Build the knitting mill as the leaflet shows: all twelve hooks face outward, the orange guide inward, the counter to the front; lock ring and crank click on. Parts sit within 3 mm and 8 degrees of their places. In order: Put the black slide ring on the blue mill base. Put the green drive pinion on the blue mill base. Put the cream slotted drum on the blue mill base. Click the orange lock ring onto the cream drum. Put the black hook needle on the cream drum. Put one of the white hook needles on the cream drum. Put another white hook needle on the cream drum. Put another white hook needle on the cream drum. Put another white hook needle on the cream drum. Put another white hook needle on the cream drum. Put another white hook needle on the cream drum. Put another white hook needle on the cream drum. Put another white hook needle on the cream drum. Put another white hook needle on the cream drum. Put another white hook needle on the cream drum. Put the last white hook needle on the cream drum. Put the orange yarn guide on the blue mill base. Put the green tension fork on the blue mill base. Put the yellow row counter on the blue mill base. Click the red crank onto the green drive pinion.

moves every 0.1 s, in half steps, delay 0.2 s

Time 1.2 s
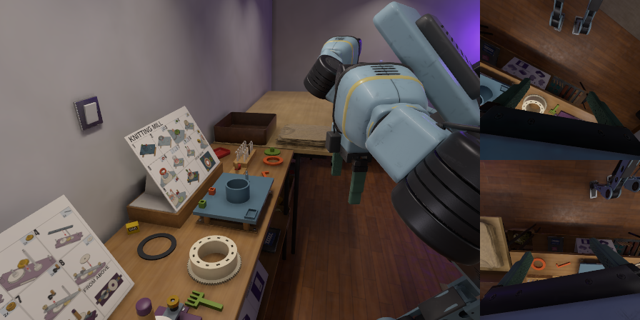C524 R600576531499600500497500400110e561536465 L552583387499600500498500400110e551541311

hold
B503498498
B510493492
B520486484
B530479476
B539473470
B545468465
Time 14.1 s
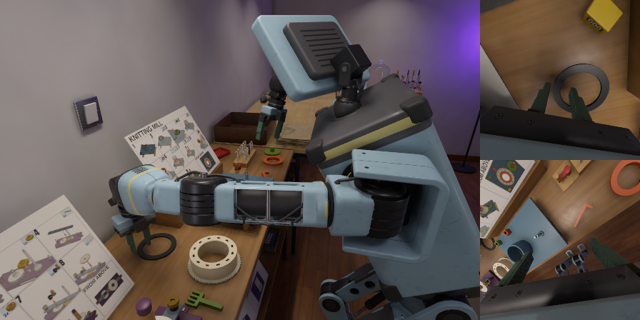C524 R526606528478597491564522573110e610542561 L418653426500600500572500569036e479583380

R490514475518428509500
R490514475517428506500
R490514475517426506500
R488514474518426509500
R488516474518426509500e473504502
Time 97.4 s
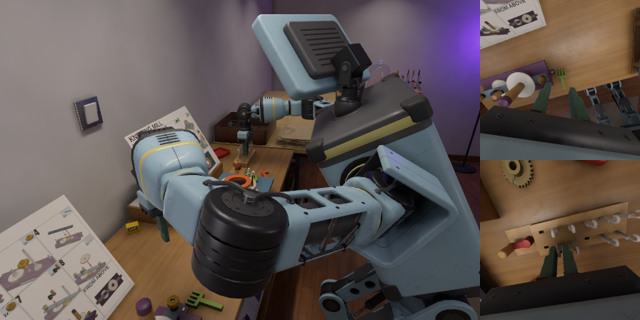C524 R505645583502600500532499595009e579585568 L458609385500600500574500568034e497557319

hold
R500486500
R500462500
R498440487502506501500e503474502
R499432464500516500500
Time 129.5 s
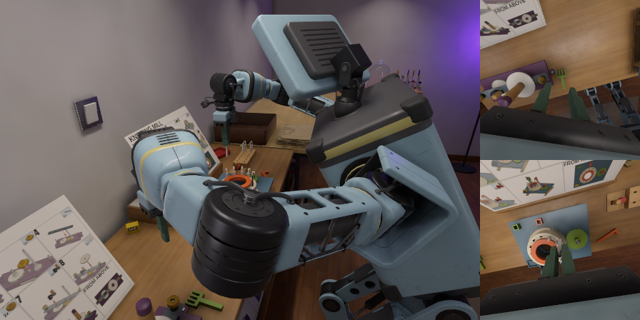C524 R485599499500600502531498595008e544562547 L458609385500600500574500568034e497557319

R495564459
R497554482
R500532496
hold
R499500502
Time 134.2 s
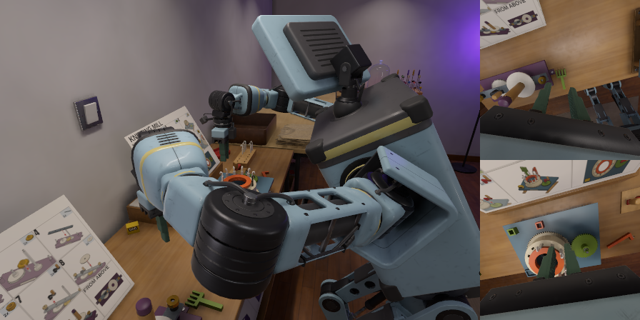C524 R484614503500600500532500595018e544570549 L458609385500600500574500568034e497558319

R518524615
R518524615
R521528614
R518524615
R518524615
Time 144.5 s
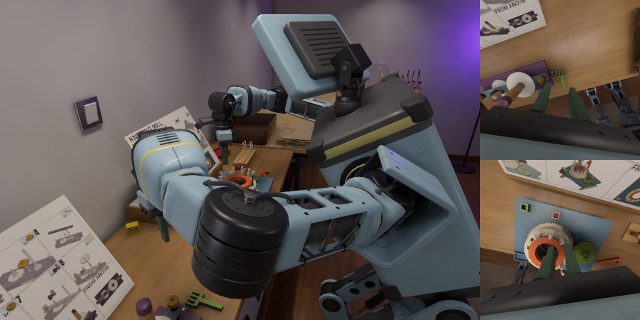C524 R484613495500600499487501599018e541569546 L458609385500600500574500568034e497557319

R528522614500512500500
R525520615500514500500
R527524616501514498500
R527524616501514498500
R525522615502514501500e561504526
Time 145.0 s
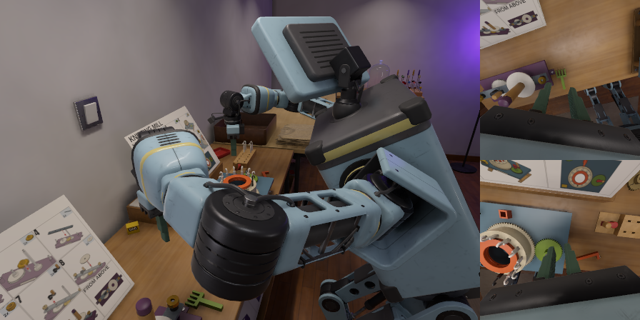C524 R492619526501600499499501600018e560573560 L458609385500600500574500568034e497558319

R525522615502514501500e551502520
R527524616501514498500
R528526614501514498500
R526522613502512501500
R527522616502512501500
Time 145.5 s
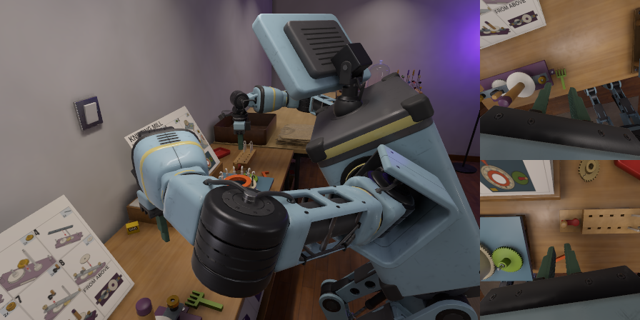C524 R500626557502600499512501599018e575576567 L458609385500600500574500568034e497557319

R527522616501514498500
R526522613501514498500
R525520607502512501500
R523518592502510501500
R517514572503508499500
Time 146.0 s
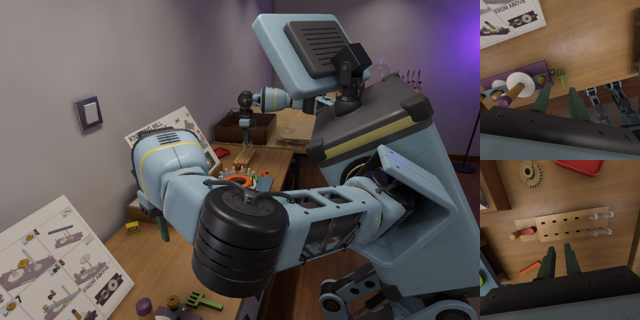C524 R508632588502600499524501597018e581579568 L458609385500600500574500568034e497557319

R509510546503506499500
R503504518
hold
R498500499500500500500
hold
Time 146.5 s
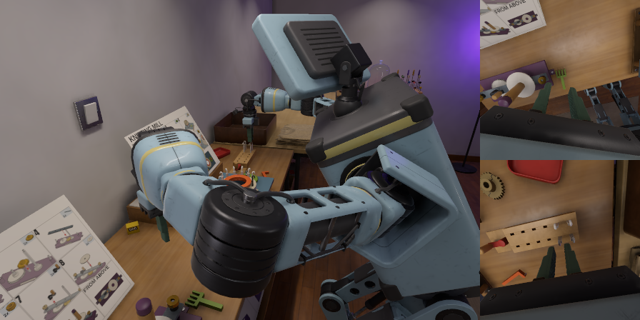C524 R512635604502600499531500595018e579581568 L458609385500600500574500568034e497557319

hold
R500512500
R500526500
R500536500
R500536500
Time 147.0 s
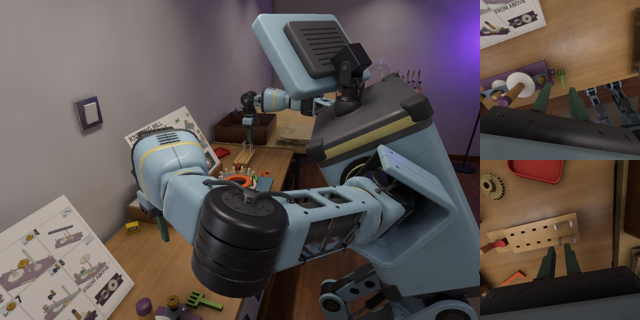C524 R512636604502600499531500595018e579581568 L458609385500600500574500568034e497557319

R500532500e497504501
R500526500
hold
R500504500
hold
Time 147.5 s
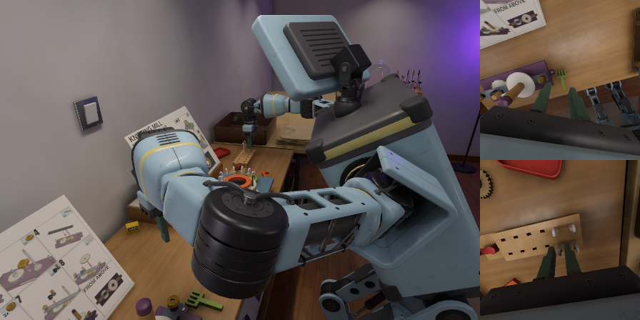C524 R512645604502600499531500595018e578583568 L458609385500600500574500568034e497558319

hold
R500500500500502500494
hold
R500500500500500500494
R500500500500500500496
R500500500500500500497
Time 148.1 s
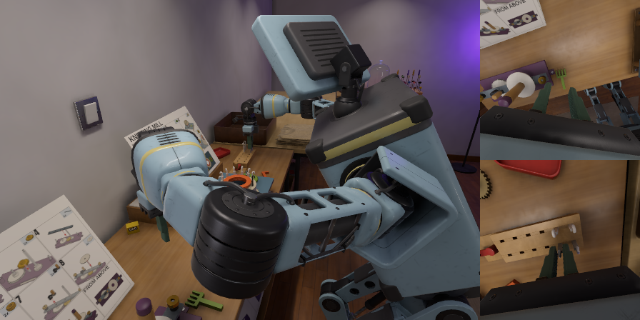C524 R512645604502600499532500595012e578583568 L458609385500600500574500568034e497558319

hold
R500496500500500500497
R500474500
R499448497
R498426485500496500500
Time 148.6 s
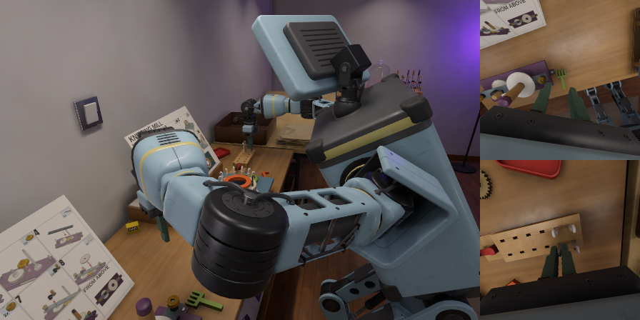C524 R512644604502600499531500595008e578583568 L458609385500600500574500568034e497558319

R493416465500492500500
R488426436500484500500
R482446411500478500500
R479462397500476500500
R481470391498476499500
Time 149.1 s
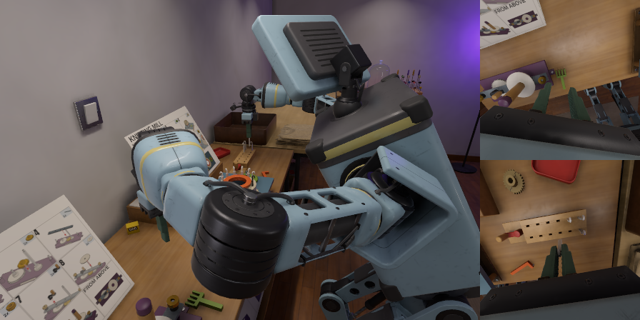C524 R510626594501600500523500597008e581577568 L458609385500600500574500568034e497557319

R479474390498476499500e490488496
R479474390500476500500e484486495
R479474390498476499500e472486492
R479476390498474499500e466486491
R479474390497474501500
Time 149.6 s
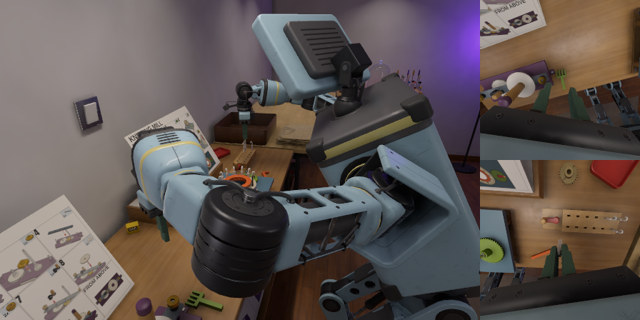C524 R504618565501600501501499600008e580574568 L458609385500600500574500568034e497557319

R479474390497476501500
R479474390500476500500
R479476393500474500500
R481476391498474499500
R479476393498476499500e441480466
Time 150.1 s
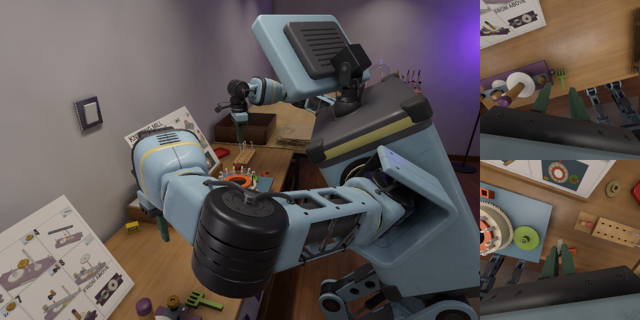C524 R498610536501600501477499597008e569571564 L458609385500600500574500568034e497557319

R479476393500476500500e440476460
R479474390499476502500e439478455
R479478390500474500500e437482449
R479480390500474500500e437480442
R479488390500476500500
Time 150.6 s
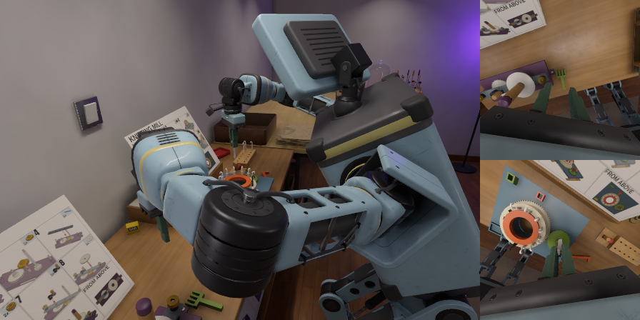C524 R492604506501600501455500589008e552566554 L458609385501600500574500568034e497557319

R479502393498476499500
R482522404497478501500
R485544422499482502500
R490552451500488500500
R496550476
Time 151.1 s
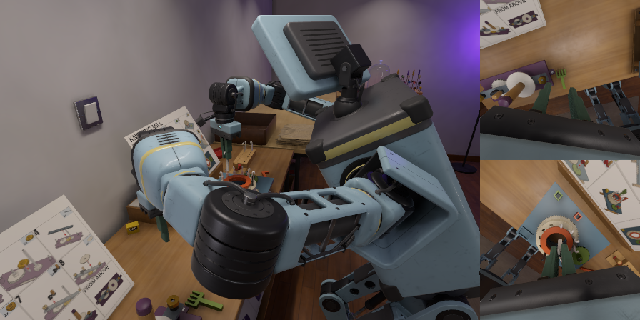C524 R486605479501600501437500577008e535563537 L458609385500600500574500568034e497557319

R500530493
hold
hold
hold
hold
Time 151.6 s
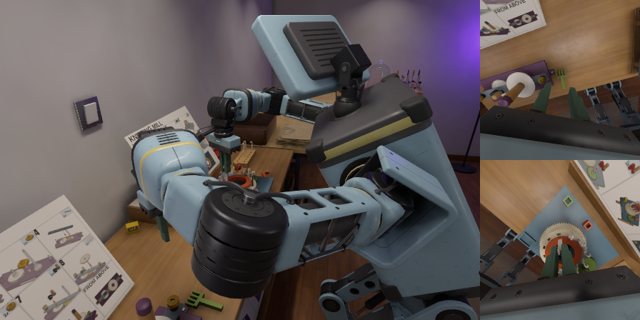C524 R485613474501600501434500575008e531568533 L458609385500600500574500568034e497557319

R497502498498498499500
R494504494
R493506493498500499500
R493506493498500499500
R496508495498500499500
R499510497
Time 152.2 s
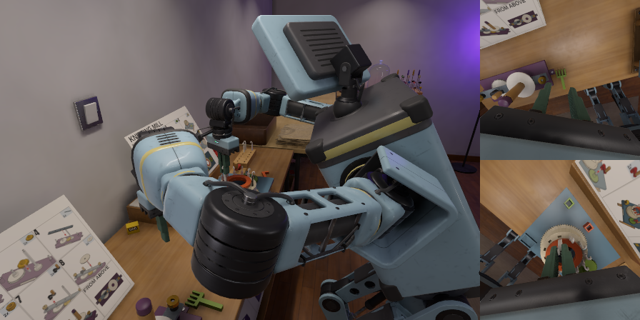C524 R484614473502600500433501575008e531569532 L458609385500600500574500568034e497557319

R500512500
R500510500
R500510500
R500510500
R500510500
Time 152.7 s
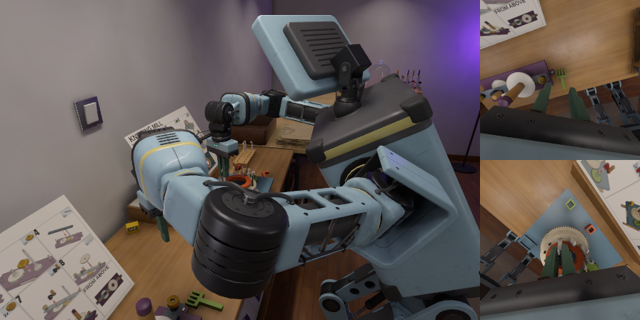C524 R483617472502600499433502575008e530570532 L458609385500600500574500568034e497557319

R500510500
R500512500
R500512500
R500512500
R500510500
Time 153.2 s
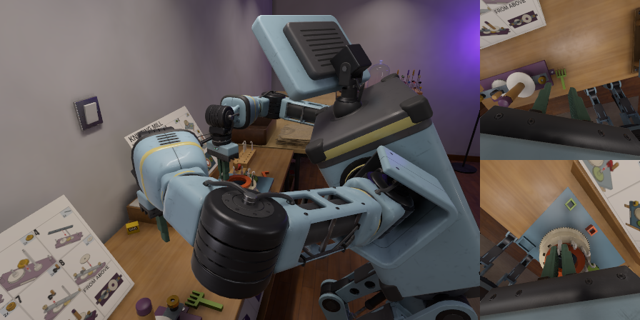C524 R483620472502600499433502575008e530572532 L458609385500600500574500568034e497557319

R500510500
R500510500
R499512502
R499510502
R500510500
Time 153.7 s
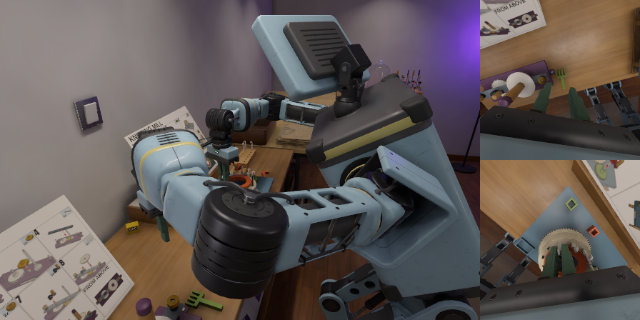C524 R483623472502600499433502575008e530573532 L458609385500600500574500568034e497557319

R500512500
R500512500
R500510500
hold
hold
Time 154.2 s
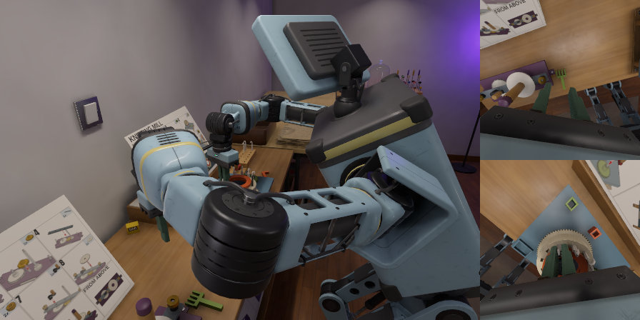C524 R483626472502600499433502575008e530575533 L458609385500600500574500568034e497557319

R500500500
hold
R500500500498500499510
hold
R500500500500500500500
hold
R500494500
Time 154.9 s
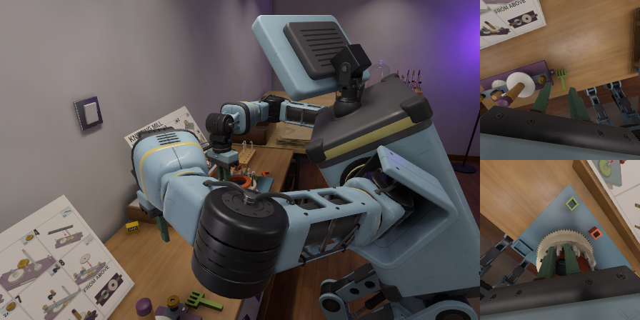C524 R483626472503600499433503575018e530575533 L458609385500600500574500568034e497557319

R500472500e501478498
R501448506
R506438532500506500500
R509446565500514500500
R510470593500522500500
